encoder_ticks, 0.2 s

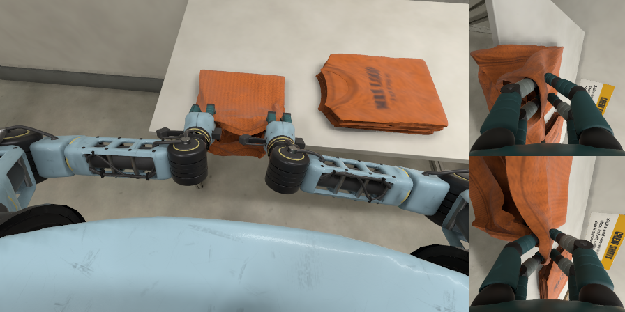R joints 40 37 -84 129 -10 -92 85, 433 -72 902, 81 0 -59, 59 0 81, 1, tips 18 -7 133, 19 10 133, -19 10 133, -19 -7 133. L joints 43 44 -86 135 -10 -94 -91, 432 115 917, 83 6 -56, 56 3 83, 0, tips 19 2 131, 19 -10 133, -19 -8 134, -19 8 133. Torso joints 716. Base. Head 6 66. Camera 112 6 1393, 40 4 -91, 10 -99 0
2506,2464,1089,3521,1931,1005,3013,1,18,-7,133,19,10,133,-19,10,133,-19,-7,133,2537,2548,1070,3581,1930,983,1011,0,19,2,131,19,-10,133,-19,-8,134,-19,8,133,716,0,0,2048,2114,2798

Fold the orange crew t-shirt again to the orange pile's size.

2508,2464,1093,3523,1936,1002,3010,0,18,3,126,19,-8,122,-19,-8,122,-19,10,121,2537,2548,1070,3581,1930,983,1011,0,19,-20,118,19,27,110,-19,29,109,-19,-28,108,716,0,0,2048,2114,2797
